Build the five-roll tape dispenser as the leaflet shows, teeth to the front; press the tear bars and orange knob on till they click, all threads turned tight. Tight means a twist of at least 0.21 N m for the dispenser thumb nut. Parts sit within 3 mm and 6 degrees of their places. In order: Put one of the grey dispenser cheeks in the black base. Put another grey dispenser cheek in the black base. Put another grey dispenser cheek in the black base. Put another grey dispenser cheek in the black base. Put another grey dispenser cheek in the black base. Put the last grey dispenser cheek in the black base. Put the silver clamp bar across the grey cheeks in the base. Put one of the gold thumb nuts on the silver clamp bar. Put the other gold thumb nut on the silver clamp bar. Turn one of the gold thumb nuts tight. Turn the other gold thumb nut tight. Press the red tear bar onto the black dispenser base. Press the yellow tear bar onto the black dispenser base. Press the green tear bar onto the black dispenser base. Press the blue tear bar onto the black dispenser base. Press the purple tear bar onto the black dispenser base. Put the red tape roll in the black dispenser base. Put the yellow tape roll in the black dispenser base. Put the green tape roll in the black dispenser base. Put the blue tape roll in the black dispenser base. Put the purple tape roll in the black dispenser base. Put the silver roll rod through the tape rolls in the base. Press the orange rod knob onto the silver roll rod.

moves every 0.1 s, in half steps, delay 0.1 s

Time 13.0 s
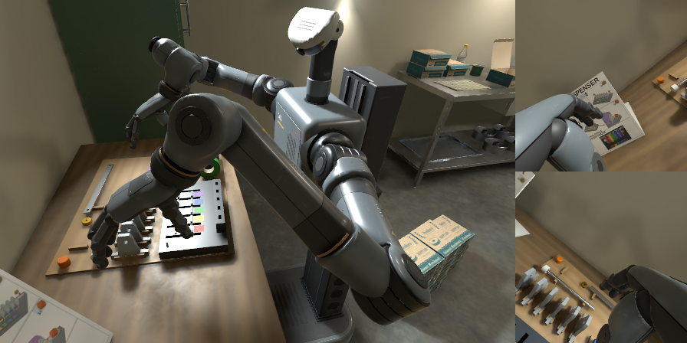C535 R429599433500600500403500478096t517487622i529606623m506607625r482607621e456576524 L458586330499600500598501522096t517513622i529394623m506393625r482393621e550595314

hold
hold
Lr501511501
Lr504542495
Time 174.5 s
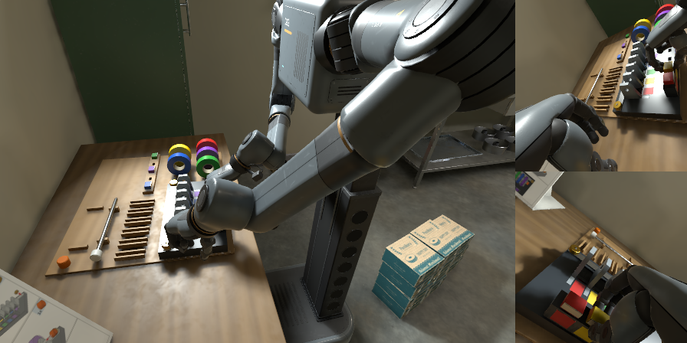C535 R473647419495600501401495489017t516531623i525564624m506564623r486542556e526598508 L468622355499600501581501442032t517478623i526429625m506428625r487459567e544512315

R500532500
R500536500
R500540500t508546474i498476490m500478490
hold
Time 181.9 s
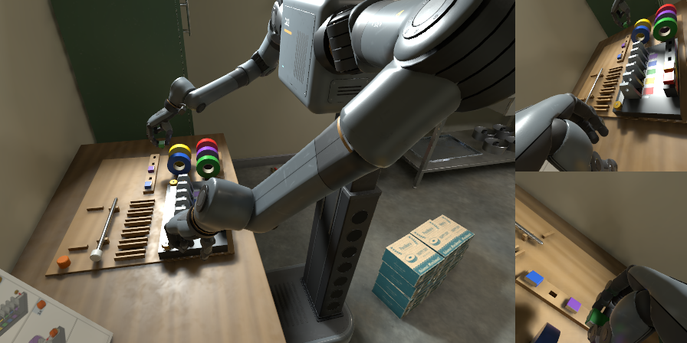C535 R413635494500600501401500485017t516529623i525563625m506562624r487541558e510574549 L468622355499600501581501442032t517478623i526429625m506428625r487459567e544512315

R581500410499500502500e530532475
R580500410r500501499e528534470
R581502412e526536463
R581500412498502499500e526536458
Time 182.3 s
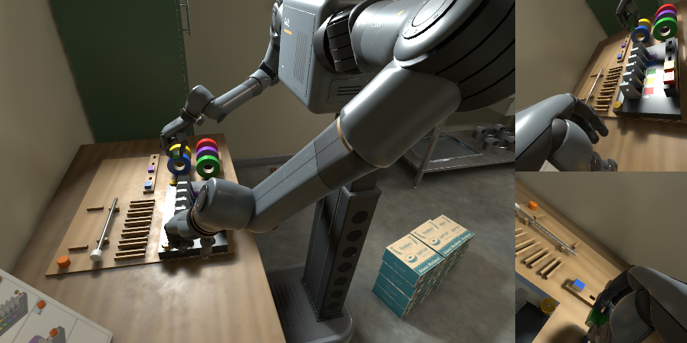C535 R431635474498600501401499485017t516529623i525562625m506562624r487542557e517581543 L468622355499600501581501442032t517478623i526429625m506428625r487459567e544512315

R581500410e525536454
R581500410e522534451
R580500410e521532448
R579502412500500500500e520530444
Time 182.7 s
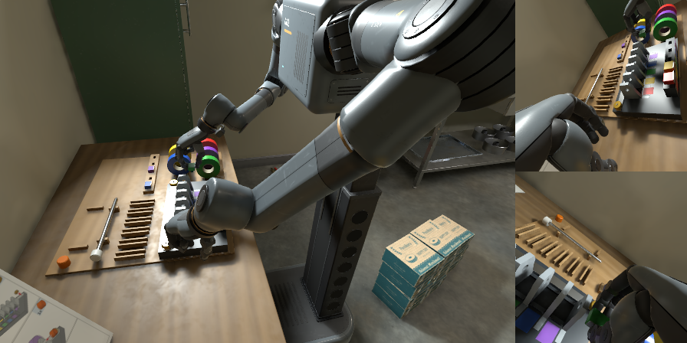C535 R449636455498600501401499486017t516529623i525562625m506562624r486543557e523589534 L468622355499600501581501442032t517478623i526429625m506428625r487459567e544512315

R579504412e521528442
R577510417500500500500e520524444
R566520428
R542530456
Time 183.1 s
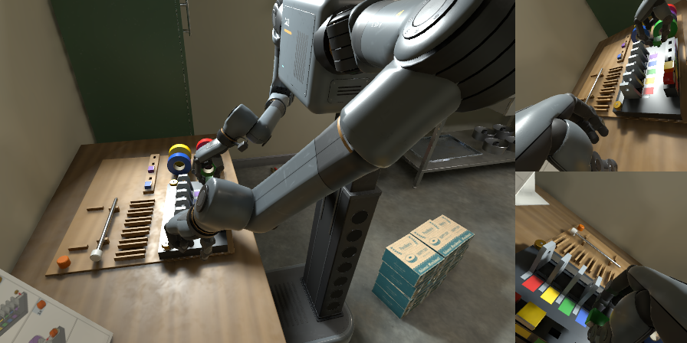C535 R466637435498600501401498486017t516529623i525562625m506562624r486543557e527595521 L468622355499600501581501442032t517478623i526429625m506428625r487459567e544512315

R518534481
R503524497
hold
hold
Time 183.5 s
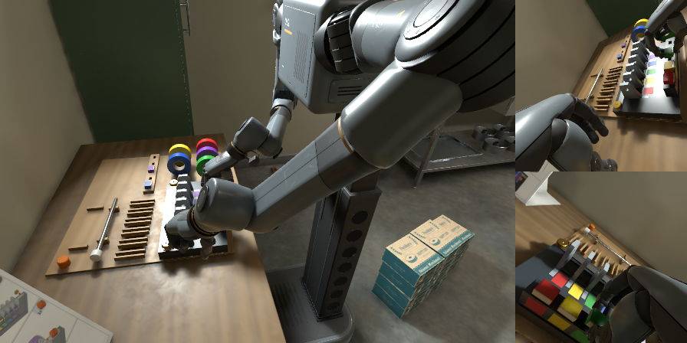C535 R472643429498600501401498486017t516529623i525562625m506562624r486543556e529596516 L468622355499600501581501442032t517478623i526429625m506428625r487459567e544512315

hold
Rt507541480i498477490m500479489
R498500499501494498500t508545476i498474488m500477487
R496502499501490496500t508546475m500476487
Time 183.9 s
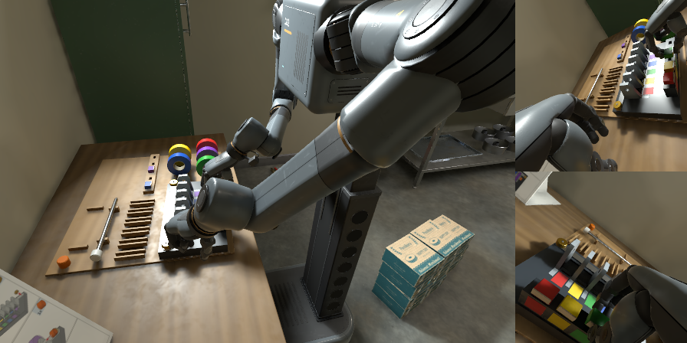C535 R472643429498600501401498486017t516529623i525562625m506562624r486543556e529596517 L468622355499600501581501442032t517478623i526429625m506428625r487459567e544512315

R496506501i498473488
R499508502
R502510501
R503512499
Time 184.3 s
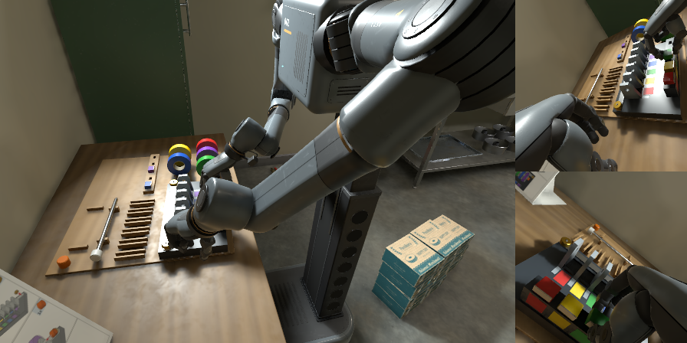C535 R471644429500600502402500482017t517529623i525562625m506562624r486543557e528596517 L468622355499600501581501442032t517478623i526429625m506428625r487459567e544512315

R500510500
hold
hold
hold
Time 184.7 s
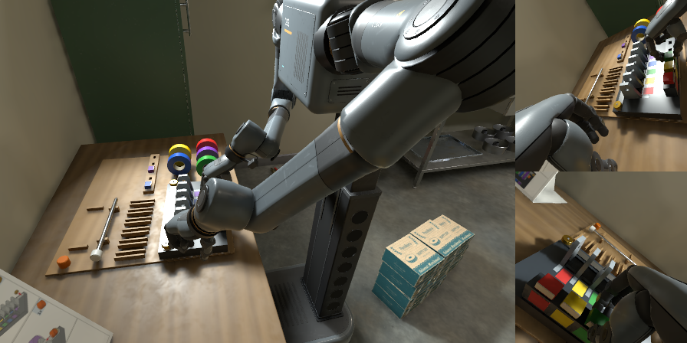C535 R471646429500600501402500482017t516529623i525562625m506562624r486543556e528596517 L468622355499600501581501442032t517478623i526429625m506428625r487459567e544512315

hold
R500510500
R500520500
R502524501
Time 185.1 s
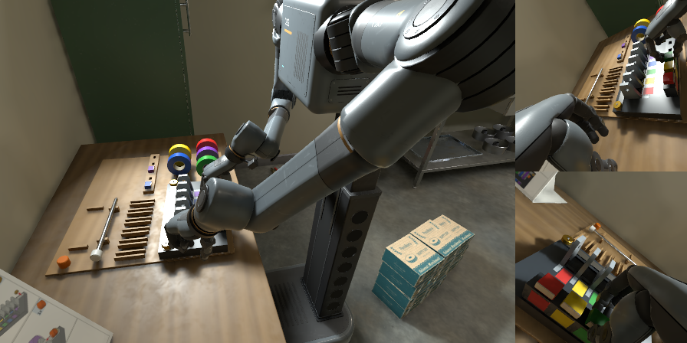C535 R471646429499600501402500482017t516529623i525562625m506561624r486543556e528596517 L468622355499600501581501442032t517478623i526429625m506428625r487459567e544512315

R502532501
R500536500
R500540500
R501540503t508547474i498475489
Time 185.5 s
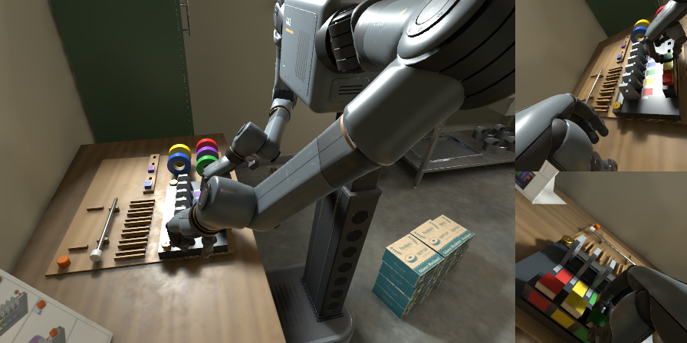C535 R471647429498600500402498482016t516528623i525561624m506561623r486543556e528596517 L469622355499600501581501442032t517478623i526429625m506428625r487459567e544512315

R501538503
R501530503
R503520503e494500504
R501510503
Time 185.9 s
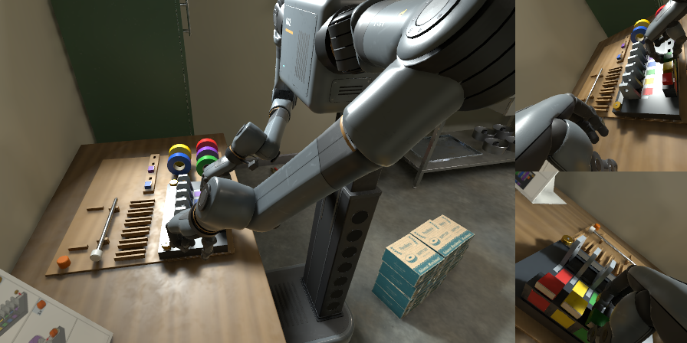C535 R471647429499600501402499482016t516528623i525561624m506561623r486543556e528596517 L468622355499600501581501442032t517478623i526429625m506428625r487459567e544512315

R501504503
R502500501
R502498501
hold
hold
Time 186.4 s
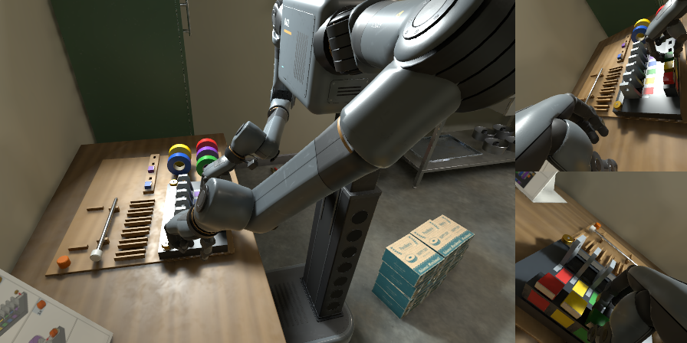C535 R471647429500600501402500482017t516528623i525561625m506561624r486543556e527596517 L468622355499600501581501442032t517478623i526429625m506428625r487459567e545512315

Rt503527491i499487495m500488495
R500500500t500501500i500499500m500499500
Rt500499500i500501500m500501500
Rt500499500i500502500m500502500
R502500501t500499499i500502499m500502499
R500498500t500498500i500502500m500502500
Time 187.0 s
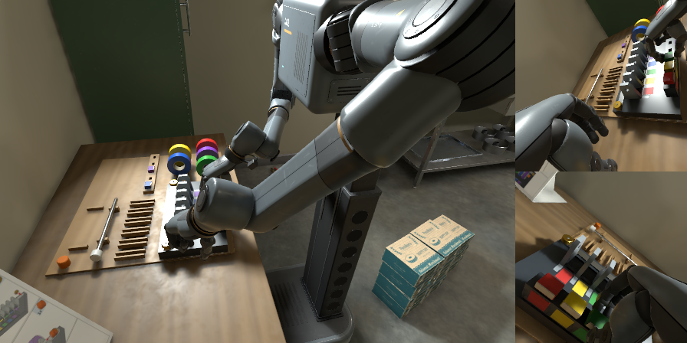C535 R471647429500600501402500482022t516525624i525563625m506563624r486543557e527596517 L468622355499600501581501442032t517478623i526429625m506428625r487459567e544512315

R500496500t500494500i501509500m500509500r500499504
R500490500t501494500i501511500m500511500r500498506
R500478500i501508500m500508500r500498507
R493464502t500499500r500499505
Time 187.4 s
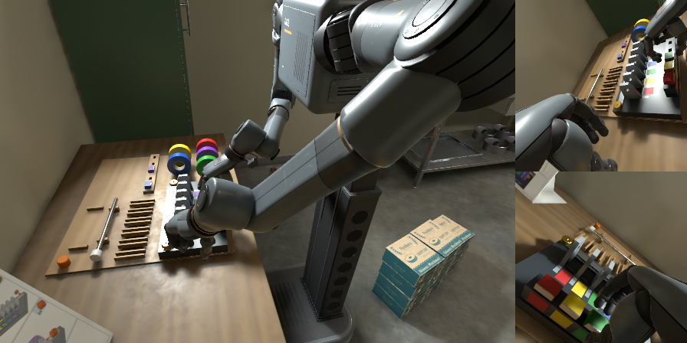C535 R471645429500600502402500482037t517520623i526573625m506573624r487541561e528596517 L468622355499600501581501442032t517478623i526429625m506428625r487459567e544512315

R469450514r500500504
R441446528
R415464540r500500502
R398486548500502500500e450490520
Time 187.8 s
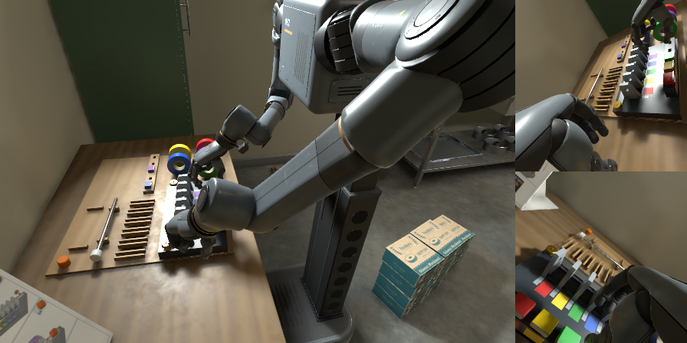C535 R462635433500600501402500482039t516519623i526574625m506574624r487541566e525596518 L468622355499600501581501442032t517478623i526429625m506428625r487459567e544512315

R389498553
R389500553
R392500552
R392500552
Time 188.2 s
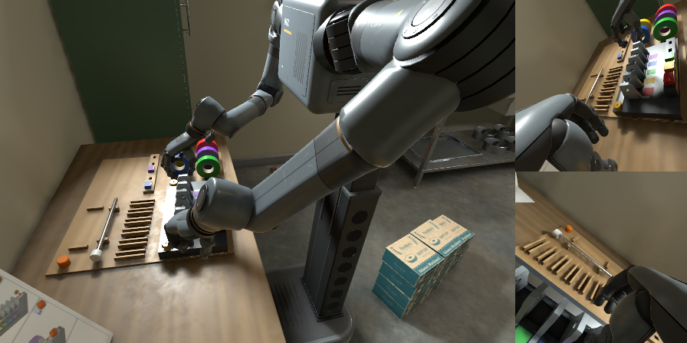C535 R438634444500600501401501483038t516519623i526574625m506574624r487540567e515594522 L468622355499600501581501442032t517478623i526429625m506428625r487459567e544512315

R392500552
R394504551502502501500e443480509
R401520549
R412542543
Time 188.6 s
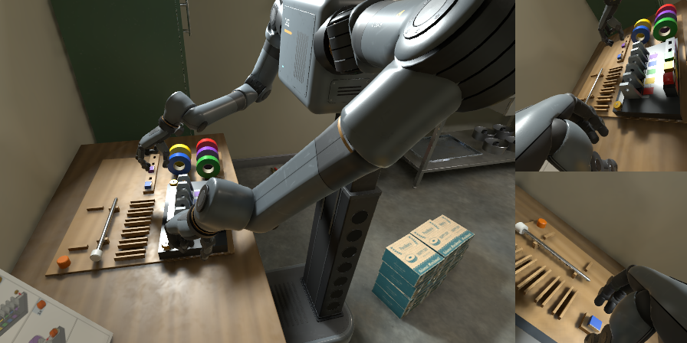C535 R415635456501600502401501484038t516519623i526574625m506574624r487540567e503590524 L468622355499600501581501442032t517478623i526429625m506428625r487459567e544512315

R440568529
R471584515
R492574505
R503552499
